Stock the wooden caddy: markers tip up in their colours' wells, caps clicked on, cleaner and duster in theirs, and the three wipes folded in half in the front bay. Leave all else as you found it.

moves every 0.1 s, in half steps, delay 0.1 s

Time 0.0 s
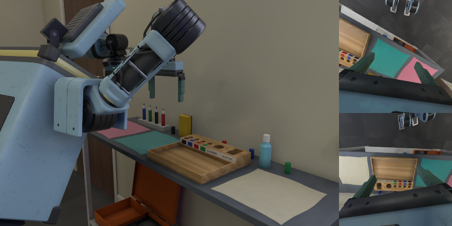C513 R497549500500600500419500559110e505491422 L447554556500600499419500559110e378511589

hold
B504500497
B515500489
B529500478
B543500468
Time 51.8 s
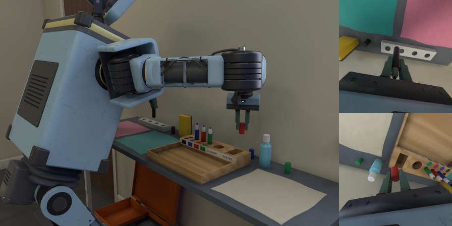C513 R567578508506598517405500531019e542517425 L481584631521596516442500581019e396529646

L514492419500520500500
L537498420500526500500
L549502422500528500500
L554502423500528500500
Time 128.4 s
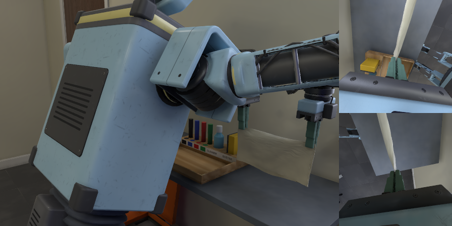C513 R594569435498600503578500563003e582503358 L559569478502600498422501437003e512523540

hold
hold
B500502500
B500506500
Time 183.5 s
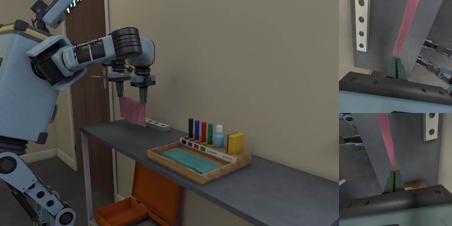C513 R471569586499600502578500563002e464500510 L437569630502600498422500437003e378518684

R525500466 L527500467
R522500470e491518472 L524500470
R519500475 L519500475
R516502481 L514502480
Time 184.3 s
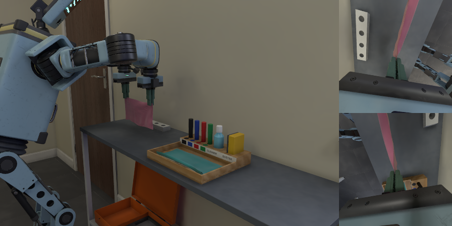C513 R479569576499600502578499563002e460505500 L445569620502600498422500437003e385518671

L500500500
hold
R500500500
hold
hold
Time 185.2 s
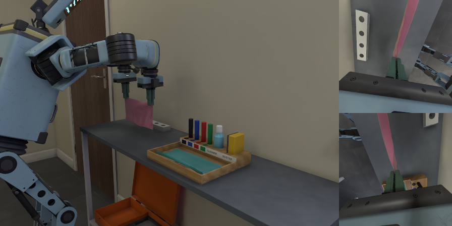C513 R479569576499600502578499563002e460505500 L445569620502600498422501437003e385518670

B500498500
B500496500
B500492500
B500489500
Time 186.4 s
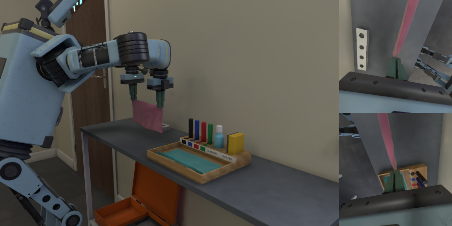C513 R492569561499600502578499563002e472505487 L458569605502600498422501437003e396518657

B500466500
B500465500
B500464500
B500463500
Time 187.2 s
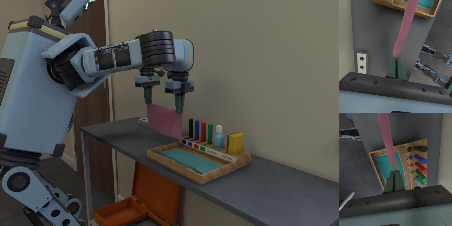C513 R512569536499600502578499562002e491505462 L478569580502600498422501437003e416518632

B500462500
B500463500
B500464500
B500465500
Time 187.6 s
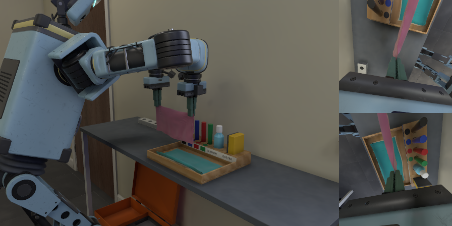C513 R522569523499600502578499563002e502505449 L489569567502600498422501437003e427518619

B500466500
B500468500
B500470500
B500473500
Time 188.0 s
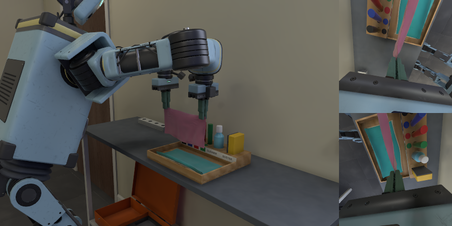C513 R532569511499600502578499562002e512505437 L498569555502600498422501437003e437518607

B500475500
B500477500
B500480500
B500483500
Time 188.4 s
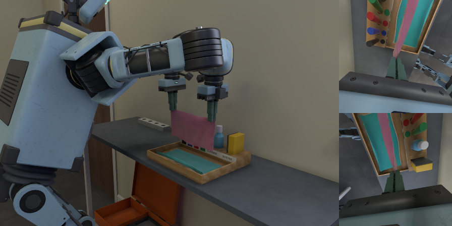C513 R539569503499600502578499563002e519505428 L505569547502600498422501437003e444518598

B500486500
B500489500
B500492500
B500496500
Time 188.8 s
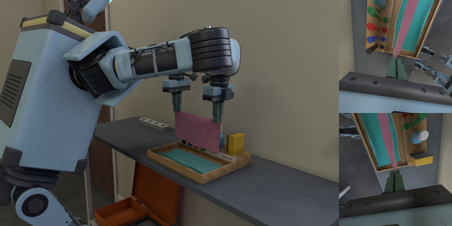C513 R542569498499600502578499563002e523505423 L508569542502600498422501437003e448518593

hold
hold
hold
hold
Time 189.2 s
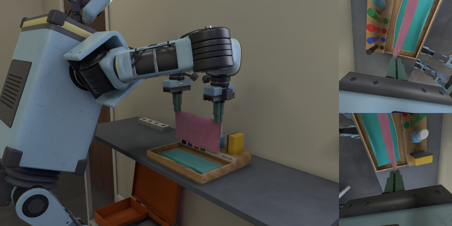C513 R542569498499600502578499563002e524505422 L509569542502600498422501437003e448518592

hold
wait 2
R502502502 L502502502
R505506503 L504506503
R509508504 L507510506
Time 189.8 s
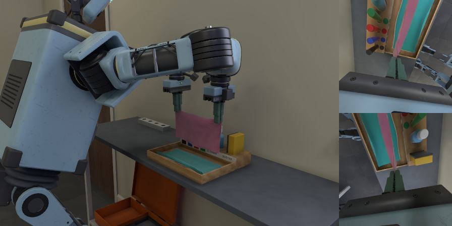C513 R543569498499600502578499563002e524505423 L509569542502600498422501437003e448518592

R511510506 L509514506
R514514509 L511516508
R516518509 L513518509
R516520511 L514524509
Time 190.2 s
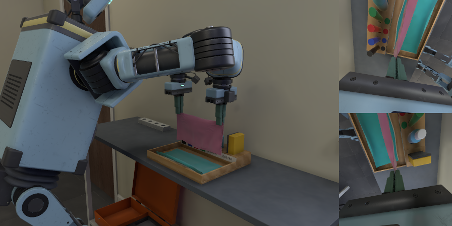C513 R545572499499600502578500563002e525505425 L510572543502600498422500437003e449519592

R516524509 L511528508
R511530506 L504530503
R500530500 L496530497500500498500
R489526492503500496500 L487526491503500496500
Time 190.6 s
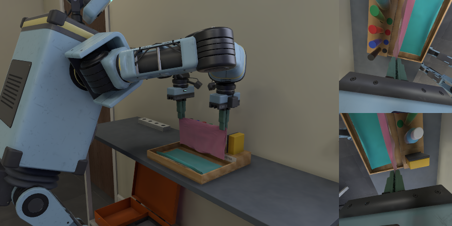C513 R548577502499600502578500563002e526505428 L513578545502600498422500437003e449523591

R481524484 L478522485503500496500
R477520483503500496500 L475518481503500496500
R477518481503500495500 L477518481503500496500
R477518481505500495500 L477518481505500495500
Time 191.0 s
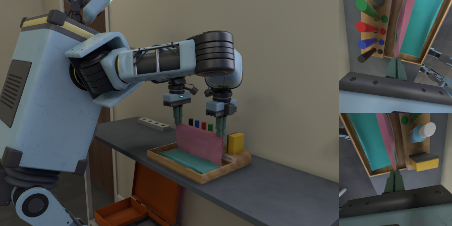C513 R545583499501600504578497562002e525508425 L509583542505600500422504437003e448525593

R475518481505500495500 L477518481506500493500
R475518481506500493500 L477518481506500493500
R477520481506500493500 L477518483505500495500
R479522483506500493500 L477520483506500493500
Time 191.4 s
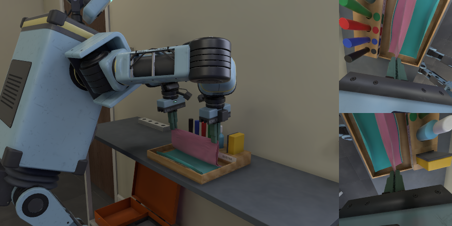C513 R539587495505600508578491562002e522511417 L504587538509599504423510437003e448526593

R479522483506500491500 L479522483506500493500
R479524483506500491500 L479524483506500493500
R481524484506500493500 L481524484506500491500
R481526484506500491500 L480524486508500491500
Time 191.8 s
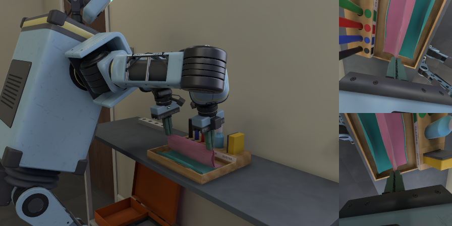C513 R535592491512599513577483562002e517516410 L499592534515599508423517438003e448528593

R482526486508500491500 L482526486508500491500
R482526486508500491500 L482526486508500491500
R482528486508500489500 L484526487508500491500
R486528487506500489500 L484526489508500491500
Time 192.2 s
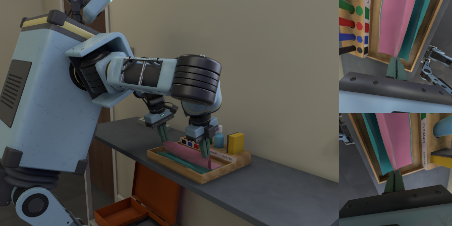C513 R531597487518597518575475561002e513521404 L495597531521597514425525439003e449529591

R486528487506500491500 L486526489506500491500
R488526489506500493500 L488524489506500493500
R491522492506500493500 L489522492506500493500
R493518494505500495500 L491518494503500495500
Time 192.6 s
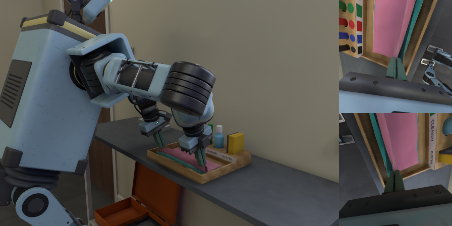C513 R527603485524594523573467559002e508524400 L492603528527594519427533441003e450532588

R493514494503500496500 L493514494503500496500
R495510495503500496500 L496512497503500496500
R496508497 L496508497
R498504498 L498504498
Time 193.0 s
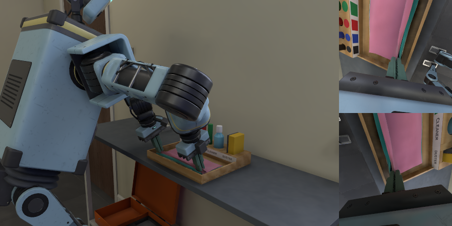C513 R526606484527593526572463558002e506526398 L490606527531593521428537442003e450534586

R500502500
hold
hold
R500500498 L498500502
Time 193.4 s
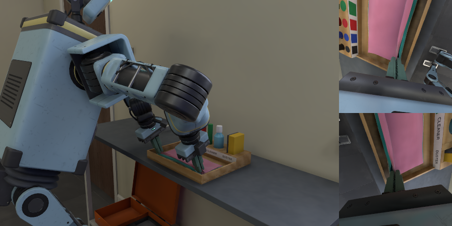C513 R526607483527593526572462558002e506526398 L490607527531593521428538442003e450534585

R501500496 L496500501
R501500496 L496500501
R501500496 L497500504
L497500504
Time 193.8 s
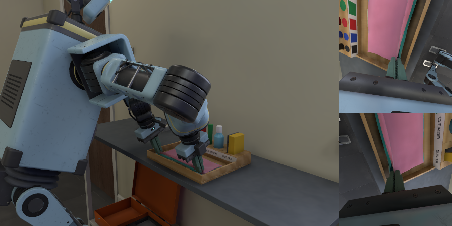C513 R526607483527593526572462558002e505526398 L490607527531593521428537442003e450534586

hold
hold
R503500496500502498514 L500500502502500500515
hold
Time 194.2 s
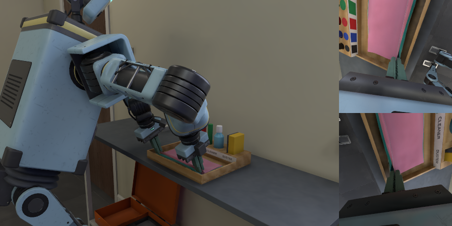C513 R526607483527593526572462558002e505526398 L489607527531593521428538442003e450534586

hold
hold
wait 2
R496494499 L496494497
R495486497 L495486497
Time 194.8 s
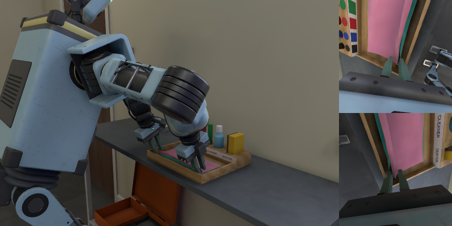C513 R526607482528592526572462558016e504527397 L489607527531593522428538442018e450534586

R491476492 L491476494
R490470490498500502507 L489470492500500500506
R491466494495500505500 L491466494497500504500
R496462499494498509510 L496462497492500509510
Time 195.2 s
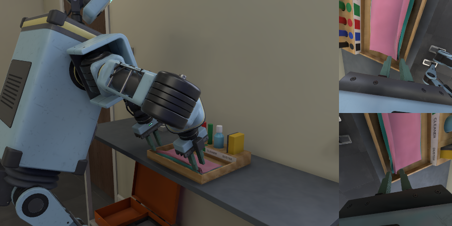C513 R524601481528593525573463558023e500529394 L487601525531593521428537442024e450531586

R502462500491500513500 L502462502489500512500
R504462503489500514509 L505462503489500514510
R503462505489500516500 L507464504489500516500
R503460505489500516516 L507464504487500514515
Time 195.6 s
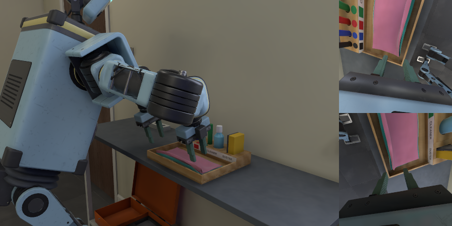C513 R524593481519597518575474560042e502527395 L488592526522597514425526439043e449528589

R505458505489500514500 L505460505489500512500
R505454505491500513519 L505456505491500513518
R505452505492500511500 L505452503492500511500
R505450505492500509520 L507450506492498509520
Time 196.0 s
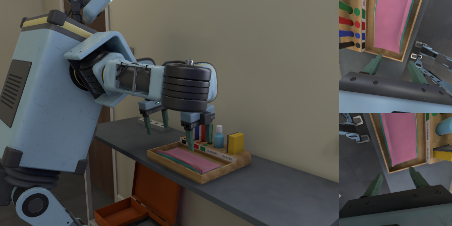C513 R525583482508599511577487562075e508523400 L489583527512599506423513438075e448526593

R505450505494500509500 L507450506492500509500
R505452505494500509515 L505452505492500511516
R505458503492500509500 L505456503494500509500
R505464503494500507505 L505462503494500507505
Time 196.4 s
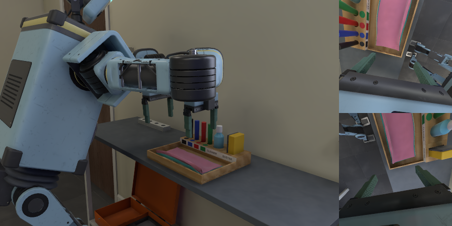C513 R526572483502600506578495562105e512518403 L490572528505600500422504437105e448522594

R504472503497500505500 L502474502497500505500
R502480500497500504500 L502482502497500504500
L502490500
R500498500
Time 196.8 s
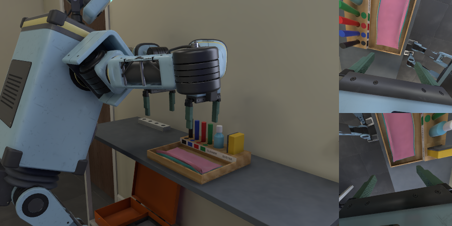C513 R527567484498600503578500562109e514514406 L491567528502600497422500437110e448519594

hold
hold
R499504504 L493502507
R499506506500500500491 L485502513
R496510509 L477500524
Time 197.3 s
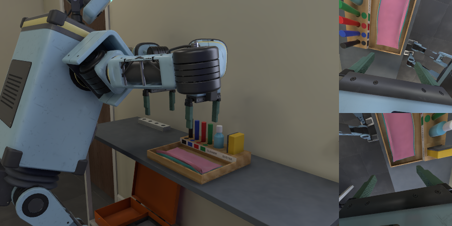C513 R527567484498600503578500562109e514514406 L491567529502600497422500437110e447519595

R493514513500500500491 L471498533
R492518517 L466500538
R492520519500500500488 L461500539
R492524521 L461500539
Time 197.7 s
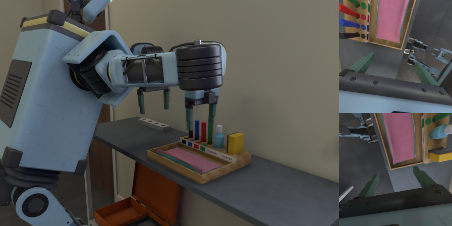C513 R526570487498600503578500562092e516513409 L484567535502600497422500437110e443520603

R489528522500500500487e518496522 L461500539
R489530526e519494526 L461502541
R488530528500500500488e521494527 L463502541
R488528528 L461500541
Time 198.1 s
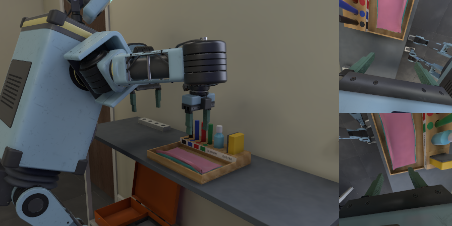C513 R523576492498600503578500562067e519511414 L476567544502600497422500437110e436520612

R489528526500500500487 L461500539
R489530526 L464500538
R489530526500500500487 L469500534
R489530526 L476500526
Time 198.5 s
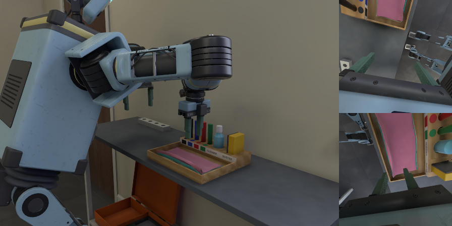C513 R520583498498600502578500562043e524509421 L467567553502600497422500437110e428521621

R489530526502500500488 L484500517
R490530527 L492500509
R489530526500500500489 L498500502
R489530526
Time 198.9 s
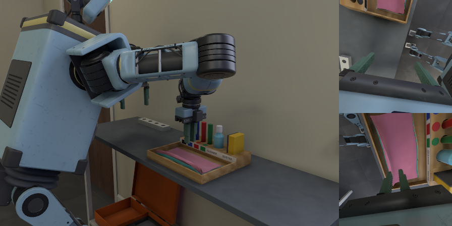C513 R518589503498600503578500562018e528509429 L463567557502600497422500437110e423522625

R489530526500500498495
R492532521
R495536513
R497540505e507504524
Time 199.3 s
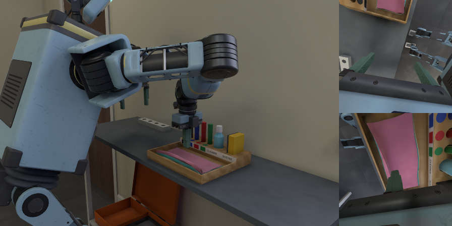C513 R515596509499600502578500562000e531509438 L463567557502600497422500437110e424522625

R500540502e506502522
R498538500e506498522
R497536495e504498519
R488524489e502500509
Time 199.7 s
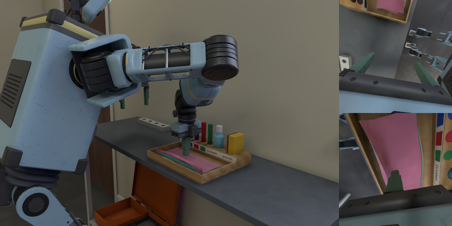C513 R515605509498600503578500563000e532510444 L463567557502600497422500437110e424521625

R481510484
R475506481
R477500483
R479502483
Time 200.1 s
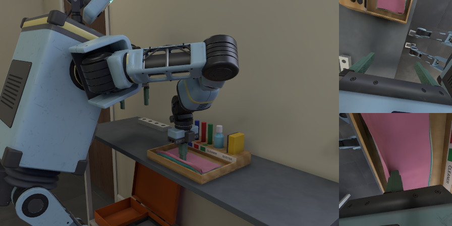C513 R511609506498600503578500562000e532510444 L463567557502600497422500437110e424522625

R482502486
R487502491
R491500494
R495500495
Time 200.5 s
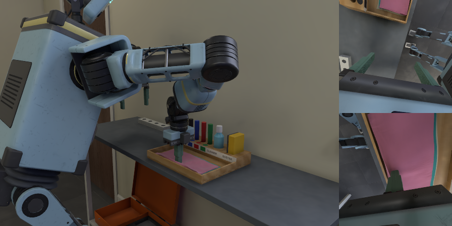C513 R507609503498600503578500563000e532511442 L463567557502600497422500437110e424522625

hold
hold
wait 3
R500502500
R500506500
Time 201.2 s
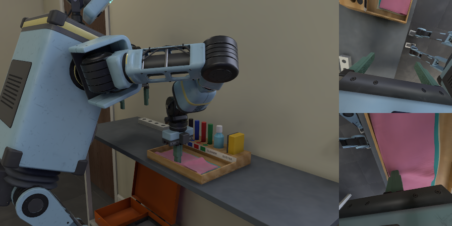C513 R507609503498600503578500562000e532511442 L463567557502600497422500437110e424522625

R502508502
R504506503
R504504503
R505502505
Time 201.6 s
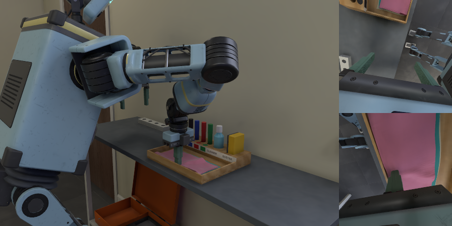C513 R507610503498600503578500562000e532512442 L463567557502600497422500437110e424522625

R507500506
hold
R502500502
hold
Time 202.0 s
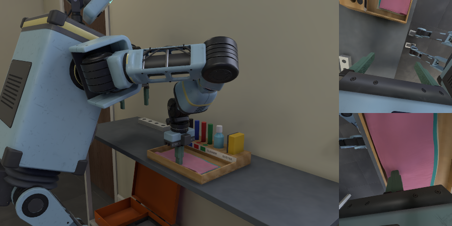C513 R508610504498600503578500563000e532512443 L463567557502600497422500437110e424522625

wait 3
R502502500
R504502503
R505502503
R509502506
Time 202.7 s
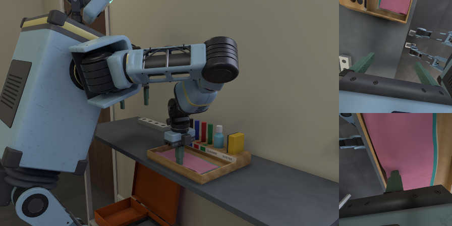C513 R509611505498600503578500563000e532512444 L463567557502600497422500437110e424522625

R509500506
R509500506
R507500506
R505500505
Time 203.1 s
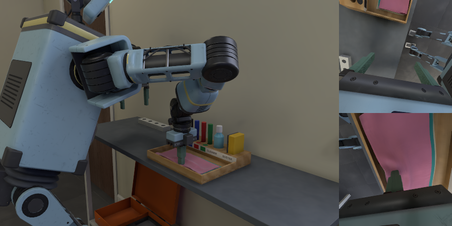C513 R510611506498600503578500563000e533511445 L463567557502600497422500437110e424522625

hold
hold
hold
R498494498
R496488497
